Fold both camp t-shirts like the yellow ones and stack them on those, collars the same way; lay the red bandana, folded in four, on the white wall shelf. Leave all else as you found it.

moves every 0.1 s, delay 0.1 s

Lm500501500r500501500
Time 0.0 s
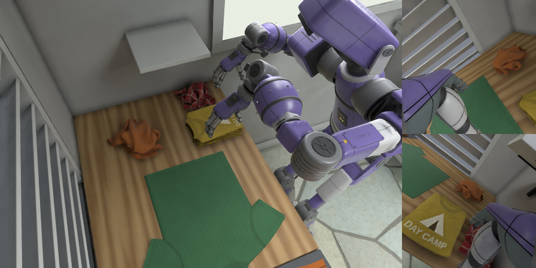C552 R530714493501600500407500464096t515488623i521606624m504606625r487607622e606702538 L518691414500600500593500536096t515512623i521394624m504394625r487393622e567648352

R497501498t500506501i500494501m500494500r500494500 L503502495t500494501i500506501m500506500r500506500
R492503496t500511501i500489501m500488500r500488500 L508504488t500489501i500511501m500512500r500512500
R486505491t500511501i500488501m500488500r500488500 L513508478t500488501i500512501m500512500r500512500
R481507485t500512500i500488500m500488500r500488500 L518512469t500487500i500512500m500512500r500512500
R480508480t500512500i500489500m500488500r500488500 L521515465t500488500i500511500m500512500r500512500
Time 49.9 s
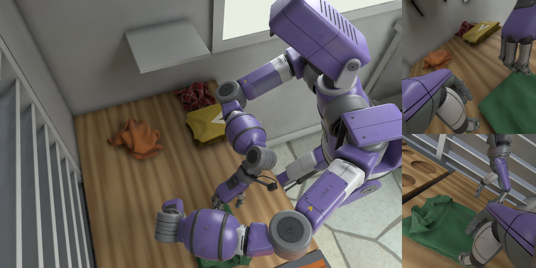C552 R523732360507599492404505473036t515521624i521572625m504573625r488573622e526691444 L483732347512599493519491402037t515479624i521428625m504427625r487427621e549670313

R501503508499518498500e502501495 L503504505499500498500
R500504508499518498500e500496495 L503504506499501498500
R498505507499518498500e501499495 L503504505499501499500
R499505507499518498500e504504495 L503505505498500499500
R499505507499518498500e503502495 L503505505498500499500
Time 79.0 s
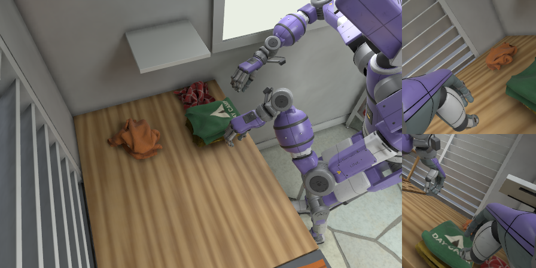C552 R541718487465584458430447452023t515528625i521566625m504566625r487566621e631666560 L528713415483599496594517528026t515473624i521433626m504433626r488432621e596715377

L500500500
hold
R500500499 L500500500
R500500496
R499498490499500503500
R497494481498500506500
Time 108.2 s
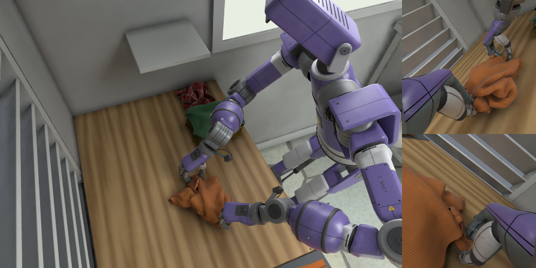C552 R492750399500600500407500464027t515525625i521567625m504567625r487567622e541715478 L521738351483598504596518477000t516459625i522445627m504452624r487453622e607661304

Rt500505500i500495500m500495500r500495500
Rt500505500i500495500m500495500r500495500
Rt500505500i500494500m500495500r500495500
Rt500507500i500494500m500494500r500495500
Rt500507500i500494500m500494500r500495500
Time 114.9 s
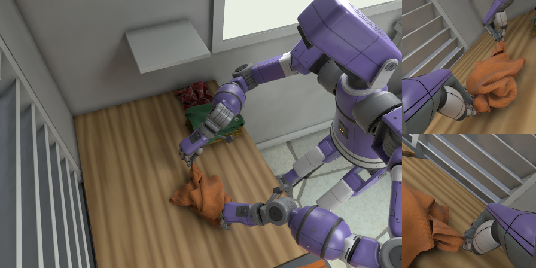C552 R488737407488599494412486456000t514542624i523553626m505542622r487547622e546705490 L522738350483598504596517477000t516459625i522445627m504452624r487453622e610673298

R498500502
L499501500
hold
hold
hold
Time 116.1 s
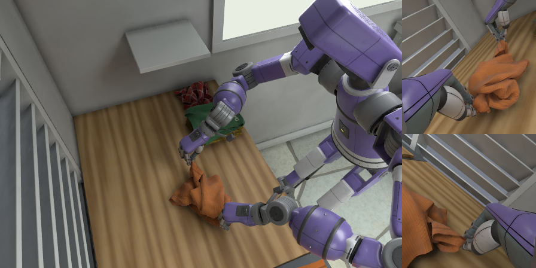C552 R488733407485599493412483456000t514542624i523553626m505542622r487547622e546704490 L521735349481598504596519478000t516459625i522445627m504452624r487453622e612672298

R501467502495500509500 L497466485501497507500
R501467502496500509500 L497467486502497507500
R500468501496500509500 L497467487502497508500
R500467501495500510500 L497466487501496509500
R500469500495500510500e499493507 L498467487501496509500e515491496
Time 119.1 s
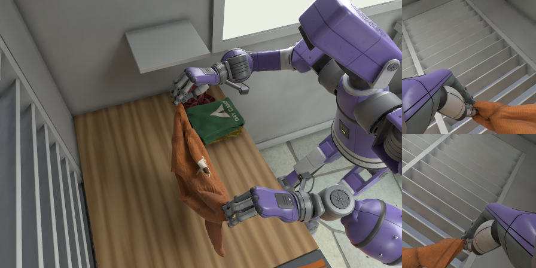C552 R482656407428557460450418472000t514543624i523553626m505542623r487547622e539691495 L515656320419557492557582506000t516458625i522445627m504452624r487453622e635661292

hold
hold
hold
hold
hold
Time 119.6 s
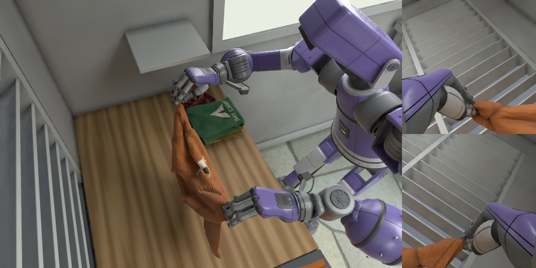C552 R482656407428557460450418472000t514543624i523553626m505542623r487547622e539691495 L515656320419557492557582506000t516458625i522445627m504452624r487453622e635661292

hold
hold
hold
hold
hold
hold
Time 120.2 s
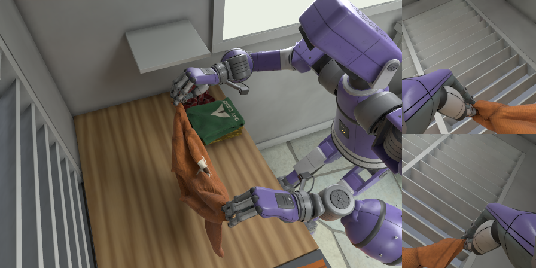C552 R482656407428557460450418472000t514543624i523553626m505542623r487547622e539691495 L515656320419557492557582506000t516458625i522445627m504452624r487453622e635661292

hold
hold
hold
B501502499
B506507495
B513515490
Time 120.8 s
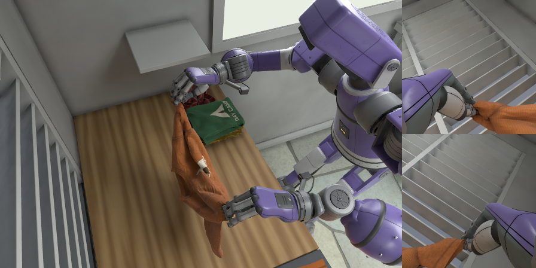C552 R482655407428557461450418473000t514543624i523553626m505542623r487547622e539691494 L514655320418557492557582506000t516458625i522445627m504452624r487453622e633661291

B519523485
B522528482
B523529481
B523528481
B520524483
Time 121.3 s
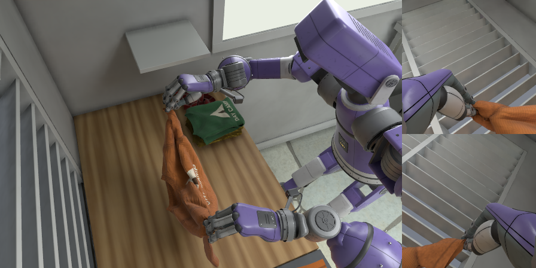C552 R475656399426557465448418476000t514543624i523553626m505542623r487547622e538691483 L502656310418557497557582502000t516458625i522445627m504451624r487453622e619661274

B515518488
B508509493
hold
hold
hold
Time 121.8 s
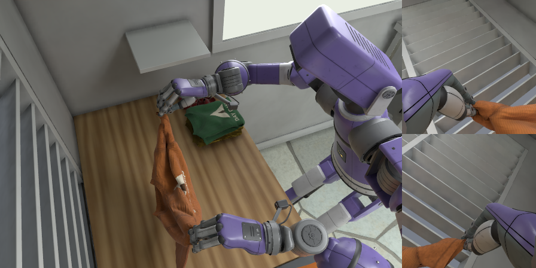C552 R472656397425557467447418477000t514543624i523553626m505542623r487547622e538691479 L497656308418557499557582500000t516458625i522445627m504451624r487453622e613661268

hold
hold
hold
hold
hold
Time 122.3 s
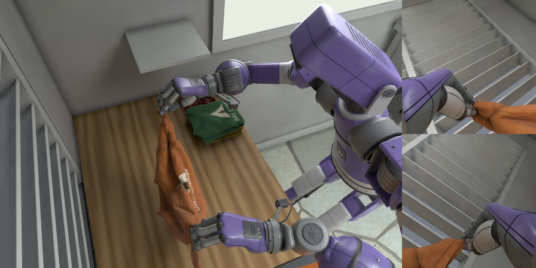C552 R472656397425557467448418477000t514543624i523553626m505542623r487547622e538691479 L497656308418557499557582501000t516458625i522445627m504451624r487453622e613661268

hold
Ri495469483
hold
hold
hold
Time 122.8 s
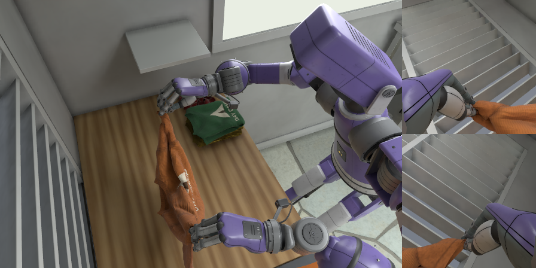C552 R472656397425557467448418477000t514543624i522553626m505542623r487547622e538691479 L497656308418557499557582501000t516458625i522445627m504451624r487453622e613661268

R494500499 L496500499500499500500
R487500499 L491500498
R480500498 L486500497500498500500
R475500497500499500500 L483500496500497500500
R472500498 L481500495500497500500
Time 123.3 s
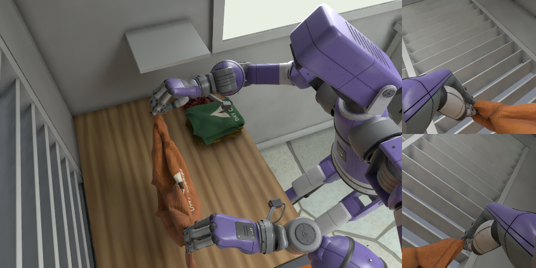C552 R464656396425558467447418477000t514543624i522553626m505542623r487547622e536691476 L491656306418558497558582502000t516458625i522445627m504451624r487453622e608662269

R472500498 L480500495500497500500
R472499497 L479499495500497500500
R471500498 L479500495500497500500
R471500498 L479500495
R472500498 L479500495500498501500
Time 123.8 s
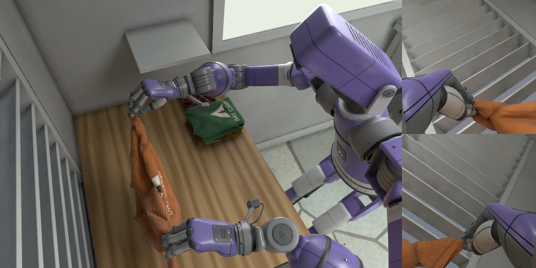C552 R448656395425558467447418477000t514543624i522553626m505542623r487547622e531689471 L480656303419558493558582505000t516458625i522445627m504451624r487453622e598663272

R473500498e492492491 L479500495500497501500e482499506
R473501498 L478502495
R473502498 L478502496499498500500
R472504498 L477504496
R472504499 L477505496500498500500
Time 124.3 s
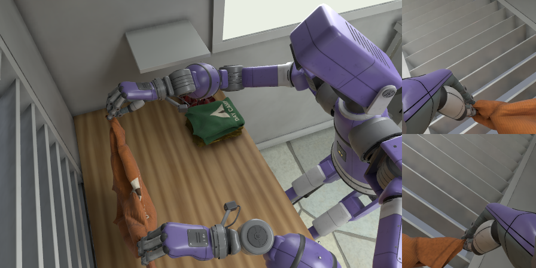C552 R435656394425558467447418477000t514543624i522553626m505542623r487547622e528686466 L469657301419557490557582507000t516458625i522445627m504452624r487453622e590664275

R473506498500501500500 L476506496
R473507499 L476506496500498500500
R474506499 L477506496
R480505499500501501500 L482506497
R485504500 L487504498500499501500
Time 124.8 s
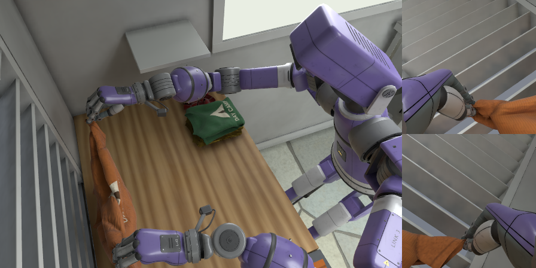C552 R419660393425558468447418477000t514543624i522553626m505542623r487547622e523681457 L455660299419558488557582508000t515458625i522445627m504452624r487453622e578666282

R493502499 L493502499
R498500500
hold
hold
hold
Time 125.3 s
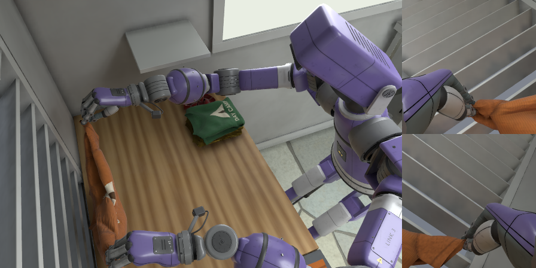C552 R417661393424557468448418477000t514543624i522553626m505542623r487547622e522681455 L454661299419557487556582509000t515458625i522445627m504452624r487453622e577667283

hold
hold
hold
hold
hold
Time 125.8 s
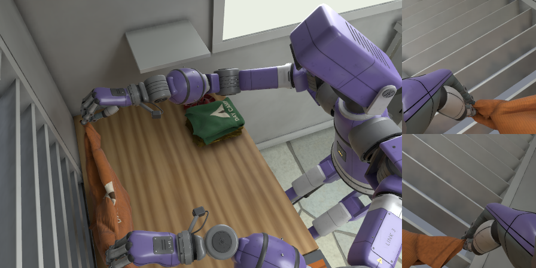C552 R417661393424557468448418477000t514543624i522553626m505542623r487547622e522681455 L454661298419557487556582509000t515458625i522445627m504452624r487453622e577667283

hold
hold
hold
hold
hold
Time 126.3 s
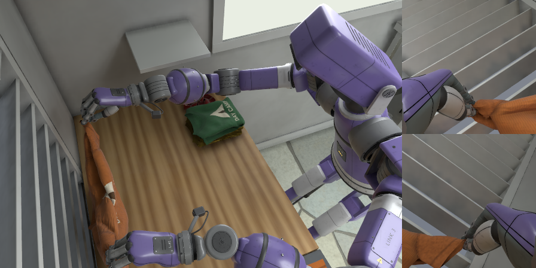C552 R417661393424557468448418477000t514543624i522553626m505542623r487547622e522681455 L454661298419557487556582509000t515458625i522445627m504452624r487453622e577667283

hold
hold
hold
hold
hold
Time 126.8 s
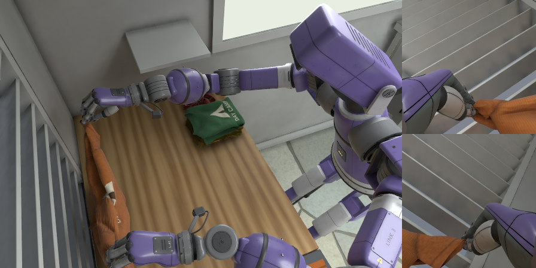C552 R417661393424557468448418477000t514543624i522553626m505542623r487547622e522681455 L454661298419557487556582509000t515458625i522445627m504452624r487453622e577667283

hold
hold
hold
hold
hold
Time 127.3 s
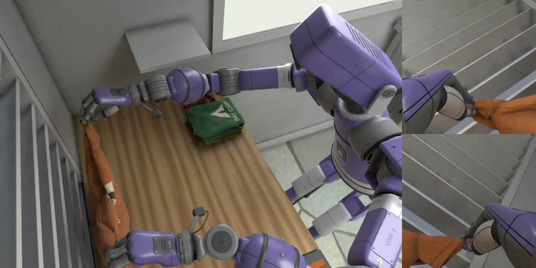C552 R417661393424557468448418477000t514543624i522553626m505542623r487547622e522681455 L454661298419557487556582509000t515458625i522445627m504452624r487453622e577667283

hold
R500507501500500499500 L501506499500500499500e501498499
R500514501501500498500 L502513499500500498500
R502522503501500497500 L503521499501500497500
R505527504501500497500 L505527500501500496500
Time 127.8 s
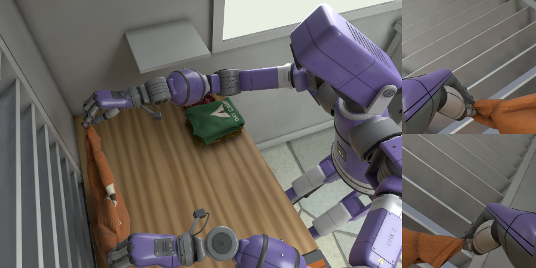C552 R417665393426559468446419477000t514543624i522553626m505542623r487547622e523681455 L454665298420559487558581509000t515458625i522445627m504452624r487453622e577667282

R507529505501500496500 L508529501500500496500
R509527505502500496500 L511528503500500496500
R513526506502500497500 L514527504501500496500
R516525506501500497500e511514515 L516525506501500497500e512507494
R517524507501500497500 L517523507501500497500
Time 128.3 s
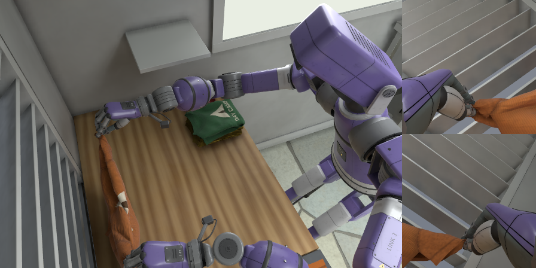C552 R424681397430565470440424475000t514543624i522553626m505542623r487547622e528690462 L461681300425565488564576510000t515458625i522445627m504452624r487453622e583674280

R518523507501500497500 L518523507501500497500
R518522508501500497500 L519522507500500497500
R519522508501500497500 L519523507500500496500
R519522508502500497500 L519522507501500496500
R519524507502500496500 L519523508501500496500
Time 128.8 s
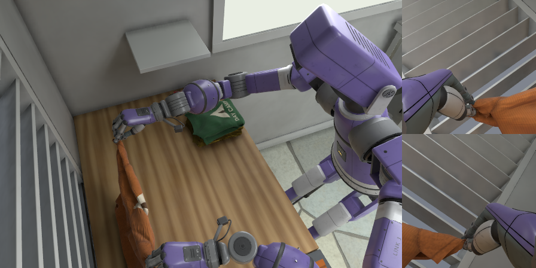C552 R433693400433569472437427473000t514543624i522553626m505542623r487547622e534696468 L470693303428569489568572511000t515458625i522445627m504452624r487453622e589677278

R518522507501500495500 L518522507501500495500
R517523507502500495500 L518523507501500495500e510501496
R517523507502500495500 L518523507501501494500
R518523507502500494500 L518523507500501494500
R518522508503500494500 L518522507501501494500
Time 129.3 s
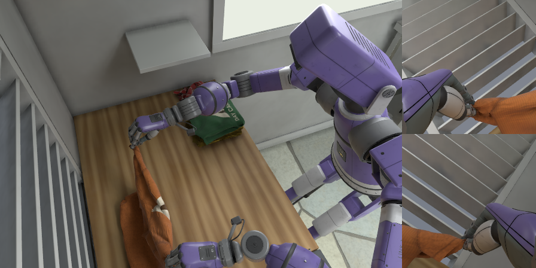C552 R443706404439575474431434471000t514543624i522553626m505542623r487547622e541701475 L481705308435575490575566511000t515458625i522445627m504452624r487453622e595680276

R519522507503499494500 L518522507501501493500
R519522507503500493500e509498513 L518522507501501493500
R518522507503500493500e508497512 L518522507501501493500
R518522507503500493500e509498512 L519522507501501492500
R519522507503500493500 L519522508501501491500
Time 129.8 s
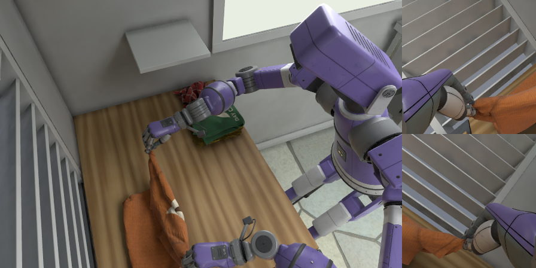C552 R454718409449583478423445467000t514543624i522553627m505542623r487547622e547701482 L491718311445583493582556511000t515458625i522445627m504452624r487453622e599681275

R520522508503500492500 L519521508501501491500
R520521508503500491500 L520521508501501491500
R519520508504500491500 L520520508501501491500
R520520507504500491500 L519520508501500490500
R520520508504500490500 L520520508502500489500
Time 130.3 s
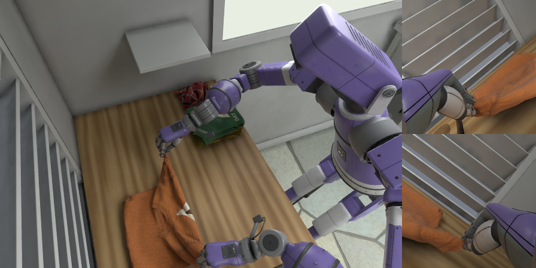C552 R465730413462591484416459464000t514543624i522553627m505543623r487547622e552700487 L503730316459591495591541510000t516458625i522445627m504451624r487453622e603682274

R520519508505500490500 L520519508502501489500e501497499
R521518508505500490500 L521518508501501490500e501497499
R522517508504500491500 L521517509501501490500e501499499
R522517509503500491500 L523517509501501490500e502500499
R522515509503500492500 L522515509501501492500e503500499
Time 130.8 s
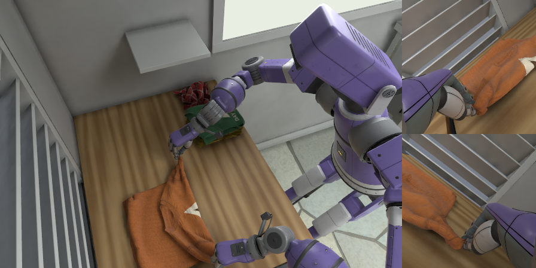C552 R479741418481598492410479462000t514543624i522553627m505543623r487547622e555698492 L516741321479598498597521510000t515458625i522445627m504451624r487453622e604681274

R519512508503500494500 L519512507500501494500
R514508505502500496500 L514508506500501495500
R507505503501500497500 L507504503
R502501500 L502501501
hold
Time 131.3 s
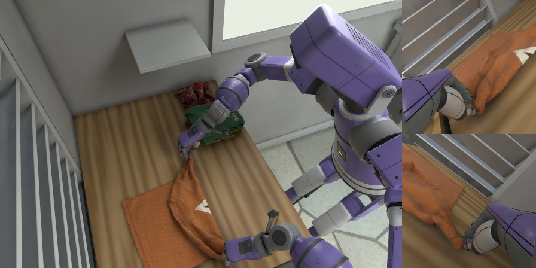C552 R485745421488599495409486461000t514543624i522553627m505543623r487547622e557696495 L523745324486599498599514509000t515457624i523445627m504451624r487453622e605682274

hold
hold
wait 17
R500501501501500499500t507542474i495469484 L500501500500500499500t507457473i496530484
R499502501501500498500t505529484i497480490m500501498r500506501 L500502500501499498500t504470483i497520490m500503496r499494500
R499503500501500498500t502502497i499503499m499516502r499515501 L499503500501499497500t501499496i498497498m500488500r500486501
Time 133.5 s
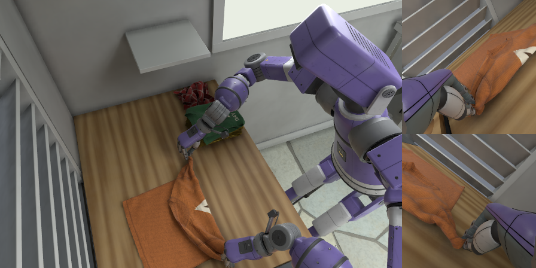C552 R485745421488599495409487461000t514543624i522553627m505543623r487547622e557696494 L523745324487599499599513509000t515457624i522445627m504451624r487453622e605682274

R500503500501500497500t501479501i499517499m499526503r499523500 L499503499500499497500t500520501i500484500m500484501r499477500
R499502501501500497500t501474502i499517499m500520503r501516500 L500503499500499497500t501525501i500484499m500479502r500485500
R499502501501500497500t500477501i499516498m500515501r501510499 L500502499500499497500t501522502i500487499m500485501r501490499
R499502500501500497500t500492500i500506499r501505499 L500502499500499497500t500508500i500496499m500493500r501495499
R499501500501500498500t500499500i500501500 L500502499500498497500
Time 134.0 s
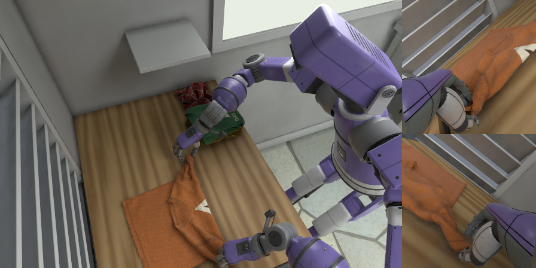C552 R485747421494600497408493461037t515520624i521573625m504570625r488571622e555696493 L523747323493600499599507511038t515480624i521427625m504427625r487430622e602682274

R497495503501500499500t500502500 L499495496500497499500t500499500r500498500
R494487504 L497486494501497500500
R491479495499501499500 L492479496502495500500
R489475484497501499500 L485475501503493500500
R488477475496502499500 L480478506504493501500
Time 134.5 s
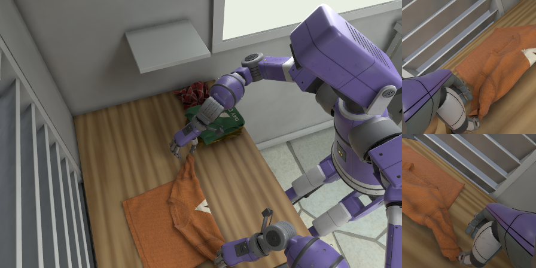C552 R483742421496600497408495461036t515521624i521573625m504572625r488573621e553695492 L521742321495600500598505517037t515479624i521427625m504427625r487427622e602680274

R490484470496502498500e482506478 L478484509504494501500
R493491466496503498500e482508474 L477491511504495501500
R493497464496503499500 L476496512504495501500
R495501462497503499500 L477501513503495501500
R496501463497504499500 L477501514503495501500e478505513
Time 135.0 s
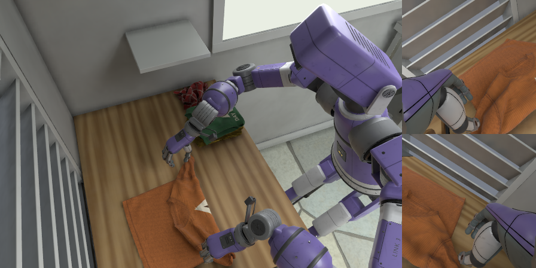C552 R477734402498599490406495466036t515521624i521573625m504572625r488573621e542701476 L508734327493599508596505529037t515479624i521427625m504427625r487427622e589682279

R498502462497504500500 L478502516503496501500e478504514
R499503465498504500500 L480503515502497502500
R500503471499504500500 L484504512501498501500
R500503479499503500500 L489503509501498501500
R500502489 L494501505
